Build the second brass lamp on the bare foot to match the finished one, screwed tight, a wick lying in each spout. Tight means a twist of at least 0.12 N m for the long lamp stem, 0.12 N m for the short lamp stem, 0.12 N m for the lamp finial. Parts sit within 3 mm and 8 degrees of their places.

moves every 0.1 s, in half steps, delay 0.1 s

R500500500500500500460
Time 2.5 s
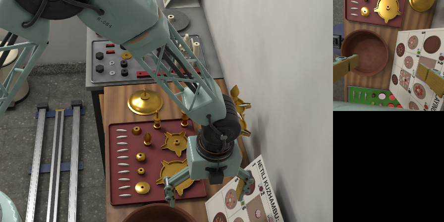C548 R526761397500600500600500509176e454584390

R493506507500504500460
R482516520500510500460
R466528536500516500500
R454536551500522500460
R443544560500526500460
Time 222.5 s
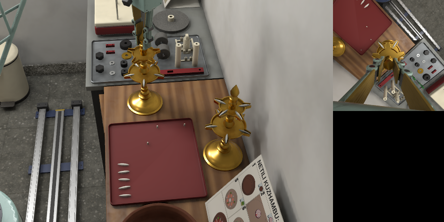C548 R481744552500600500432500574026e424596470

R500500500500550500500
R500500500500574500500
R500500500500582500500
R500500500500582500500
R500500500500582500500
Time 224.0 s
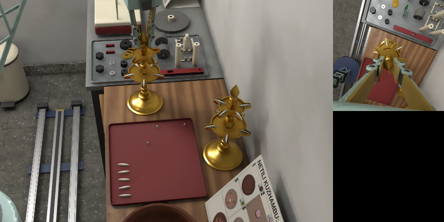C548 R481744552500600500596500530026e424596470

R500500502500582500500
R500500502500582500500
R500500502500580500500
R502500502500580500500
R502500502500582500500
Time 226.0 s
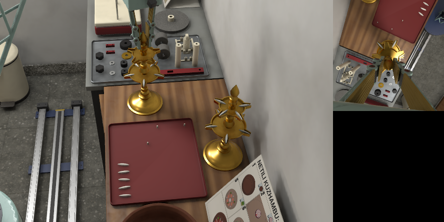C548 R481744552500600500404500472026e424596470

R500498500500580500500
R500498500500582500500
R500498500500564500500
R500498500500530500500
hold
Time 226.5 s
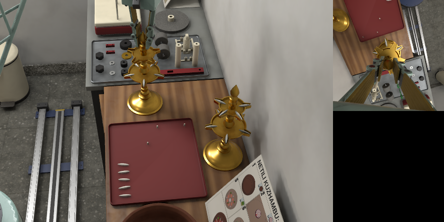C548 R481744552500600500407500537026e424596470

hold
hold
hold
hold
R500496500
hold
hold
R500496500500500500511
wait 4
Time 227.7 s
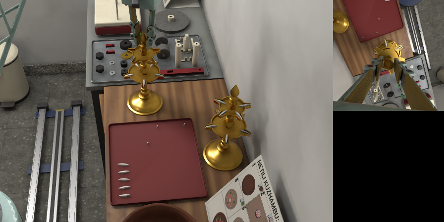C548 R481743552500600500407500537038e424596470

hold
R500500500500482500500
R500500500500448500500
R500500500500424500500
R500500500500418500500
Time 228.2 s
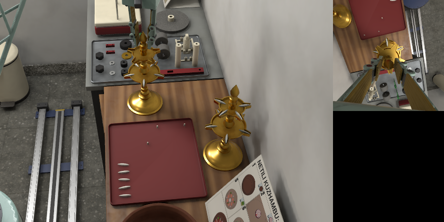C548 R481743552500600500402500520038e424596470

R500500500500418500500
R500500500500416500500
R500500500500416500500
R500500500500416500500
R500500500500416500500
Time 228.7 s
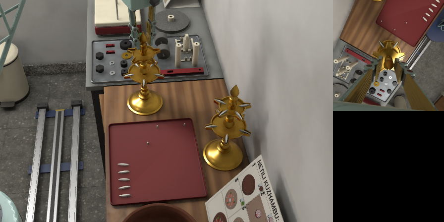C548 R481743552500600500416500446038e424596470

R500500500500416500500
R500500500500418500500
R500500500500418500500
R500500500498416500500
R500500500498418500500
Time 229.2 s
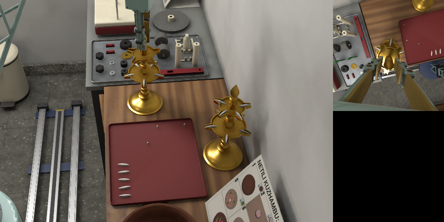C548 R481743552500600500479500402038e424596470

R500502500500418500500
R500500498500416500500
R500500500500416500500
R498500502500418500500
R500500500500418500500
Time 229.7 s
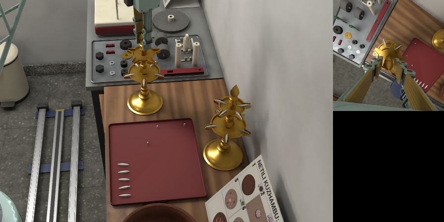C548 R481743552500600500554500416038e424596470

R500500500500416500500
R500500500500416500500
R500500500500418500500
R500500500500418500500
R500500500500416500500
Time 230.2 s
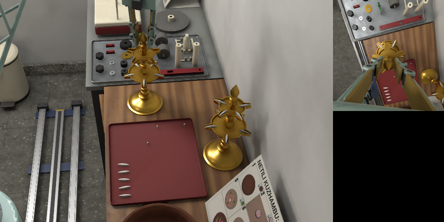C548 R481744552500600500596500471038e424596470

R500500500500416500500
R500500500500416500500
R500500500500436500500
R500500500500470500500
hold
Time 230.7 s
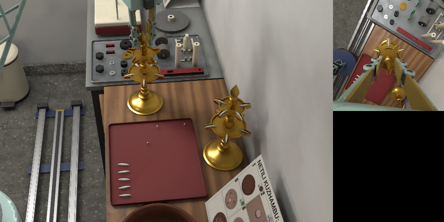C548 R481744552500600500587500550038e424596470

hold
R500500500500500500485
hold
hold
hold
